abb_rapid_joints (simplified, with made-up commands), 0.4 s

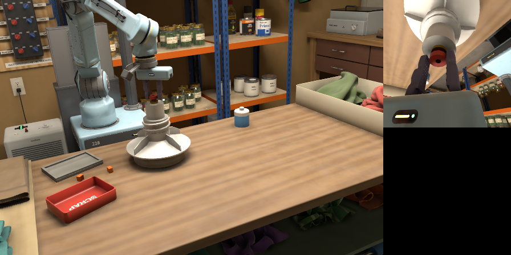R joints 18 26 40 96 -39 76 -131, 541 92 213, 0 0 -100, -68 -73 0, 30. Torso joints 449. Base. Camera 1591 -224 521, -86 37 -37, 42 91 -6
MoveAbsJ [17.5,26.0,39.6,96.2,-39.3,76.0,-131.4], v10, fine, tool0;
g_MoveTo 30.1;
Set_torso [448.6];
Set_base [0.0,0.0,0.0];

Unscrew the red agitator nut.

MoveAbsJ [16.8,25.5,38.5,96.5,-38.5,75.7,-126.8], v20, fine, tool0;
g_MoveTo 41.4;
Set_base [0.0,0.2,0.0];
